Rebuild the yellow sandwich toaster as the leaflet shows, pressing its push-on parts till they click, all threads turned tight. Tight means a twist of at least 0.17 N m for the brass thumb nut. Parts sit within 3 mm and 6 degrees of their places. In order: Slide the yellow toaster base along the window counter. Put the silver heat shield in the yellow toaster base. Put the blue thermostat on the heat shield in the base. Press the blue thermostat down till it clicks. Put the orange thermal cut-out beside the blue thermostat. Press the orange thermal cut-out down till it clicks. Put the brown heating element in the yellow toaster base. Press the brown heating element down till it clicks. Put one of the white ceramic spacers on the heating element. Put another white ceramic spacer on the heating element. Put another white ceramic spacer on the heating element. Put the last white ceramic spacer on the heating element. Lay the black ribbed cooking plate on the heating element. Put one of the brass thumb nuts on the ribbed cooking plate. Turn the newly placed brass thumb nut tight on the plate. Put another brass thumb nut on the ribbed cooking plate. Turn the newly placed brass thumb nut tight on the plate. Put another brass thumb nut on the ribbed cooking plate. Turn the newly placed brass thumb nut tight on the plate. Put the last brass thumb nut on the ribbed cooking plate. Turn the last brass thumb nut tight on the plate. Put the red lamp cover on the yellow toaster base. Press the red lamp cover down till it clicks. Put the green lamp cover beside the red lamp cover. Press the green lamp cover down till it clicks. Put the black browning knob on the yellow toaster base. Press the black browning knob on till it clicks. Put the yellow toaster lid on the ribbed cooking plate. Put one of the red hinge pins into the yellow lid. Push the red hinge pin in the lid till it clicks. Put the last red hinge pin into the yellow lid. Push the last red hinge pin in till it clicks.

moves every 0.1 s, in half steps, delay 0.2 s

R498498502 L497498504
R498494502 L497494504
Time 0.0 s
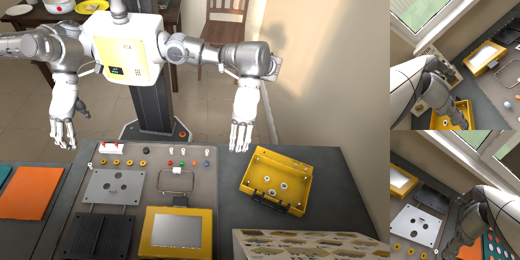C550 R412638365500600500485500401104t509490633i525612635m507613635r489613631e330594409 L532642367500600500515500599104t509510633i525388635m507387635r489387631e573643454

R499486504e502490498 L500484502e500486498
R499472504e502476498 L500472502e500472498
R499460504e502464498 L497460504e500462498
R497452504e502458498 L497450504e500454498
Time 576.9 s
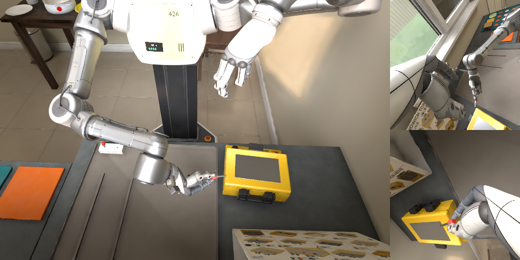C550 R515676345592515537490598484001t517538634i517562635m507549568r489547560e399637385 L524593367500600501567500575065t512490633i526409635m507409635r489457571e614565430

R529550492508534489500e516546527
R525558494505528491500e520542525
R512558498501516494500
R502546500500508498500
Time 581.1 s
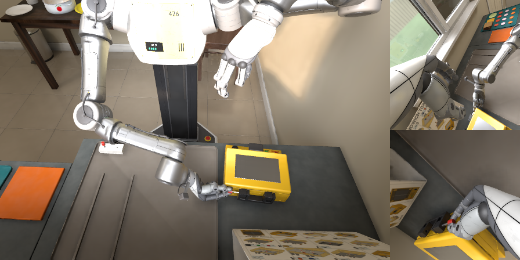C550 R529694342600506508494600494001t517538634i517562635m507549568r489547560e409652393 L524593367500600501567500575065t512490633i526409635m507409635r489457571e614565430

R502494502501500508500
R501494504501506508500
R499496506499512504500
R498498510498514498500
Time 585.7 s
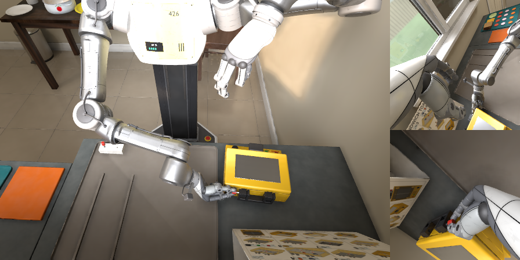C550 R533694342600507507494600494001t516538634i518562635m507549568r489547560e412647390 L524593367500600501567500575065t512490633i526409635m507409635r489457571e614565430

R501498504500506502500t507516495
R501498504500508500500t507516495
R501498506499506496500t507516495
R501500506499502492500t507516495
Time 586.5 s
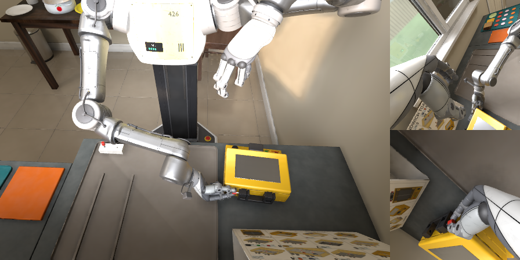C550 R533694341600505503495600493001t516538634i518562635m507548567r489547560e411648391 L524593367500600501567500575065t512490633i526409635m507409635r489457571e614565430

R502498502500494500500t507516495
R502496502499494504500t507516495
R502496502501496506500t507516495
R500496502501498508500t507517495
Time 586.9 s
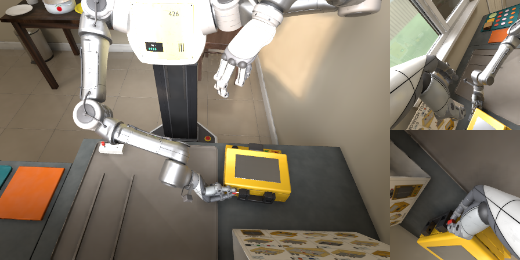C550 R533694341600503509497600493001t516538634i518562635m507549568r489547560e412647390 L524593367500600501567500575065t512490633i526409635m507409635r489457571e614565430

R499496504501502508500t507516495i502484494
R499496504501506506500t507516495
R499498504501508504500t507516495
R499498504500508500500t508516495
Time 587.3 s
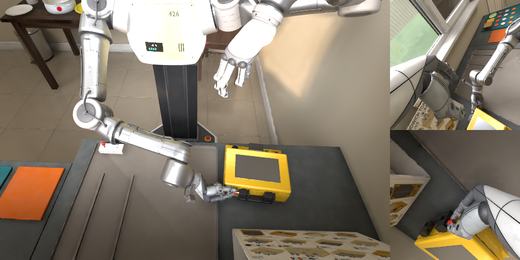C550 R533694342599509509491599494001t516538634i517562635m507549568r489547560e413645388 L524593367500600501567500575065t512490633i526409635m507409635r489457571e614565430

R499498506498506498500t508516495
R499500506499506496500t508517495
R499500504501500494500t508517495
R501500504501496494500t508516495
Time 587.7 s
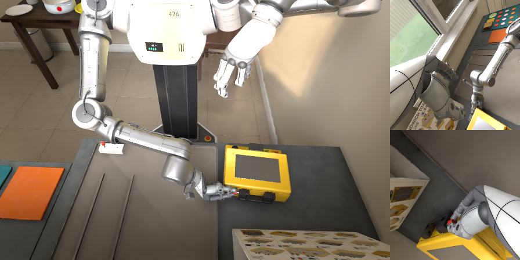C550 R533694341599509505491599494001t516538634i517562635m507549568r489547560e412646389 L524593367500600501567500575065t512490633i526409635m507409635r489457571e614565430

R504500503500496498500t508516494
R506500503t508516494
Rt508516495
Rt508516495i503485494
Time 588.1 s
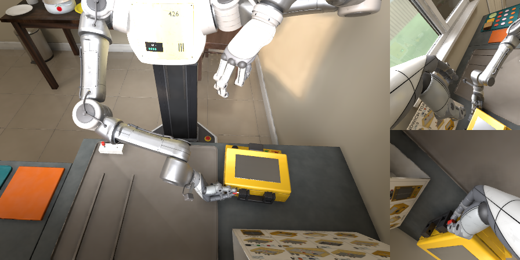C550 R533694341600507507493600494001t516538634i517562635m507549568r489547560e413646389 L524593367500600501567500575065t512490633i526409635m507409635r489457571e614565430

R501498504t508516495
Rt508517495
Rt508517495i502485494
R495498505t508517495
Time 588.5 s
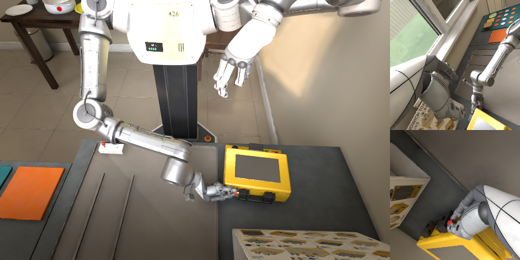C550 R534694341600507507493600494001t516538634i518561635m507549568r489547560e413646389 L524593367500600501567500575065t512490633i526409635m507409635r489457571e614565430

R489498504t508517494e492496499
R493498505500502500500t508517494e496496497
R499498504501504504500t508517494
R502498502502506502500t508516495
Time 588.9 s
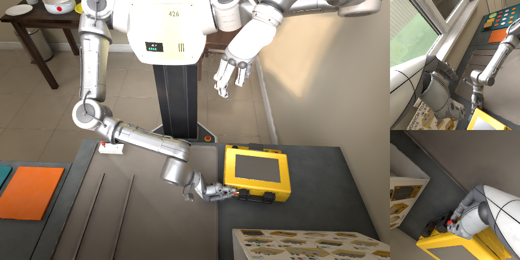C550 R533694342600507507493600494001t516538634i517562635m507549568r489547560e412646389 L524593367500600501567500575065t512490633i526409635m507409635r489457571e614565430

R501500504500508498500t508516495
R501500506499508494500t508516495
R501502506499504492500t508516495
R501502504500498490500t508517494
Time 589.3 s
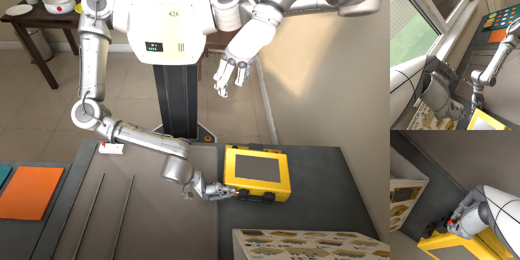C550 R533694341600508503492600494001t516538634i517562635m507549568r489547560e411646389 L524593367500600501567500575065t512490633i526409635m507409635r489457571e614565430

R504502503500494490500t508517494
R504500503499492494500t508516495
R502498502500490498500t508516495
R502498500501490504500t508516495
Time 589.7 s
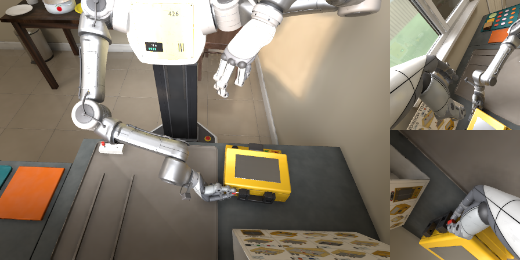C550 R533694341600501505499600493001t516538634i517562635m507548567r489547560e411648390 L524593367500600501567500575065t512490633i526409635m507409635r489457571e614565430

R502496500501490508500t508516495e518476487
R500496502500494510500t508517494
R498496502500500512500t508517494
R497496504500506512500t508517494
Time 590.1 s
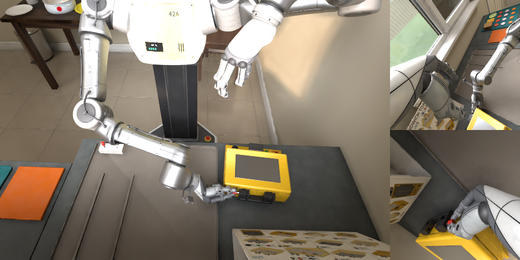C550 R533694341599504512497600493001t516538634i517562635m507549568r489547560e413645389 L524593367500600501567500575065t512490633i526409635m507409635r489457571e614565430

R499496504500510510500t508517494
R499498504501512504500t508517494
R499500506500512500500t508517494
R499500506499512494500t508516495
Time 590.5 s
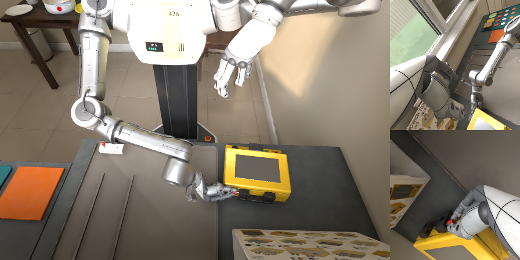C550 R533694342599512509489599494001t516538634i517562635m507549568r489547560e413642387 L524593367500600501567500575065t512490633i526409635m507409635r489457571e614565430

R499502506500510490500t508516495e492516511
R501502506500504488500t508516495
R501502506500500488500t508516495
R501502504499494496500t508517494
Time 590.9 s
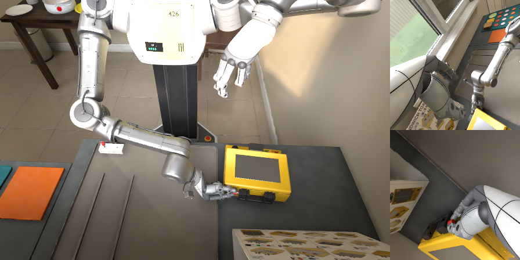C550 R533694341600508501492600494001t516538634i517562635m507548567r489547560e411645388 L524593367500600501567500575065t512490633i526409635m507409635r489457571e614565430

R504500503500490502500t508517494
R506498503502494502500t508517495
R506498503t508517495
Rt508517494
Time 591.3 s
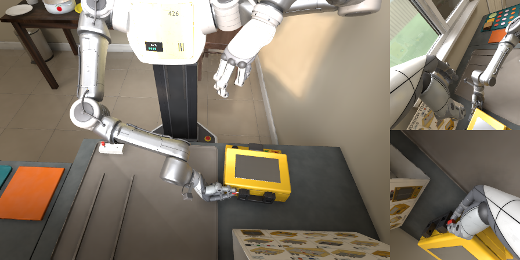C550 R533694341600506506495600493001t516538634i517562635m507548567r489547560e411644388 L524593367500600501567500575065t512490633i526409635m507409635r489457571e614565430

Rt508517494
Rt508517494
Rt508517494
Rt508517494
R495498505t508517494
R491498507t508517495
